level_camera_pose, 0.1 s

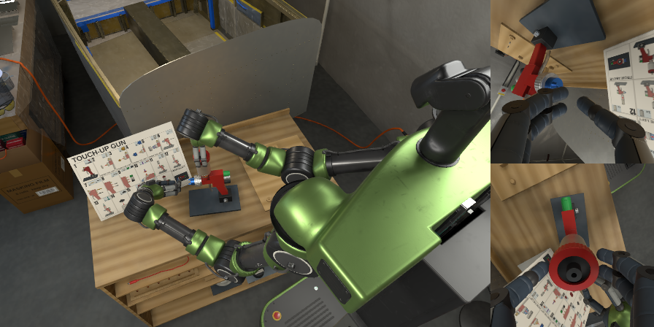R -165 865 707, 0 100 -1, 7 -1 -100, 60, tips 0 -38 145, 12 39 147, -12 39 147. L -282 991 669, 54 54 65, -84 25 49, 11, tips 0 15 146, 12 -13 146, -12 -13 147. Base. Camera 2066, -1 79 61, 100 1 0
R459716427500600499507499400060t500500500i500500500m500500500 L430748417554554565416525549011t500500500i500500500m500500500 B500500500

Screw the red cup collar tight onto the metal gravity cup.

R459716427500600500558500419066t500497500i500502500m500502500 L429748417554554565416525549011i500499500
